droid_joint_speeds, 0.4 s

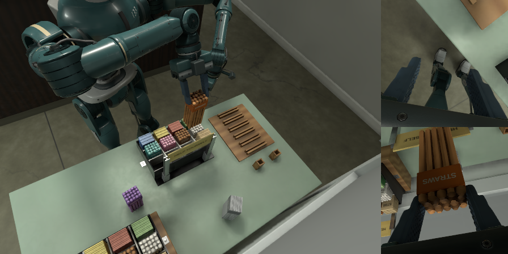R joints 123 18 -97 101 -88 95 102, 465 -50 426, 46 -19 -87, 38 92 -1, 52. L joints 90 59 -113 119 79 -70 75, 373 246 120, -1 0 -100, 21 -98 -1, 60. Torso joints 488. Base. Camera 668 -465 957, -24 49 -83, 81 58 10

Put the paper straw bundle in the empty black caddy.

[-0.20, -0.13, -0.20, 0.07, -0.18, -0.18, 0.26, 0.57, 0.00, 0.01, 0.00, 0.00, 0.00, 0.00, -0.01, 0.45, 0.000, 0.000, 0.000, 0.000]
